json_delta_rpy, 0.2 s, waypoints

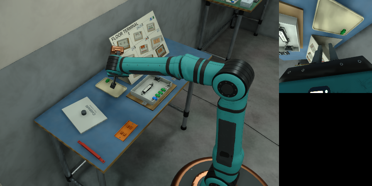R 753 -111 96, 32 -52 -79, 86 52 0, 22. Camera 47 754 1010, 40 -61 -69, -83 -55 0

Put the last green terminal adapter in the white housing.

{"arm": {"position": {"x": 68.5, "y": 6.3, "z": -10.2}, "rotation": {"roll": -2.6, "pitch": -1.5, "yaw": -16.5}}}
